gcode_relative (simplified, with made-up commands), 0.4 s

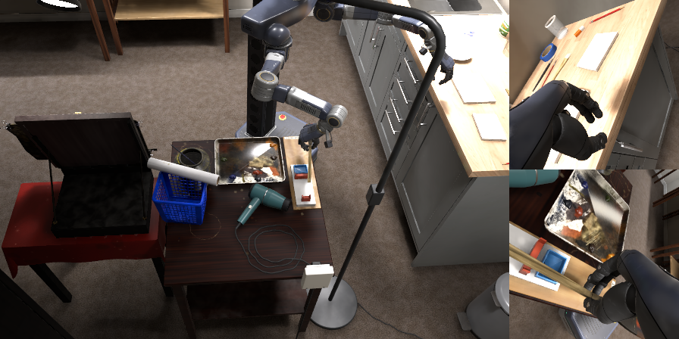R 421 -430 120, 7 24 -97, -88 -45 -18, 7, tips 14 36 124, 24 57 125, 7 60 125, -10 43 57, -21 40 53. L 711 161 239, 3 1 -100, -100 0 -3, 21, tips 15 -29 124, 23 -65 125, 6 -65 125, -10 -41 66, -21 -39 59. Base. Camera 899 -1540 1505, -34 50 -79, 81 59 2

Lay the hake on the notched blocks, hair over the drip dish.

T1 G91 G1 X41.8 Y-86.6 Z-14.9 A-3.5 B-2.8 C5.3 S0.0
